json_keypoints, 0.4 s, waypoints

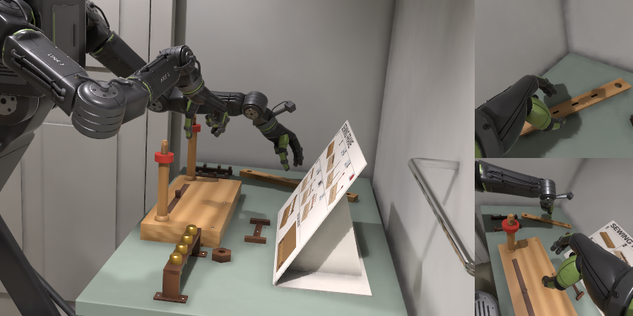R 436 51 211, -11 18 -98, 75 66 4, 60, tips 15 10 124, 24 85 126, 7 84 125, -10 40 66, -22 39 60. L 658 359 69, 32 -14 -94, -42 -91 -1, 54, tips 15 -13 124, 24 -81 125, 7 -81 125, -10 -41 66, -22 -39 59. Base. Camera 694 -1436 547, -11 96 -25, 99 13 7
{"right": {"points": [449.9, 29.2, 328.2, 406.6, 24.9, 209.5, 466.3, 77.5, 212.5], "thumb": [14.9, 9.7, 124.3], "index": [24.1, 84.7, 125.7], "middle": [6.7, 84.0, 124.9], "ring": [-10.3, 40.2, 66.5], "little": [-21.7, 39.5, 59.6]}, "left": {"points": [620.0, 376.6, 181.6, 642.7, 325.9, 69.0, 674.0, 392.6, 69.4], "thumb": [15.1, -12.6, 124.3], "index": [23.7, -81.2, 125.0], "middle": [6.7, -81.3, 124.9], "ring": [-9.9, -40.5, 65.5], "little": [-21.7, -38.7, 59.3]}, "base": [0.0, 0.0, 0.000]}

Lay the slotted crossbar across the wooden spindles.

{"right": {"points": [449.9, 29.3, 328.3, 406.6, 25.0, 209.6, 466.3, 77.6, 212.6], "thumb": [14.7, 9.9, 124.3], "index": [24.1, 84.9, 125.7], "middle": [6.6, 83.7, 124.9], "ring": [-10.3, 40.1, 66.4], "little": [-21.1, 39.6, 58.9]}, "left": {"points": [631.1, 371.3, 142.5, 654.5, 319.8, 30.4, 685.9, 386.6, 30.5], "index": [23.7, -81.3, 125.0], "middle": [6.7, -81.4, 124.9], "ring": [-10.0, -40.6, 65.4], "little": [-21.4, -38.7, 59.4]}}
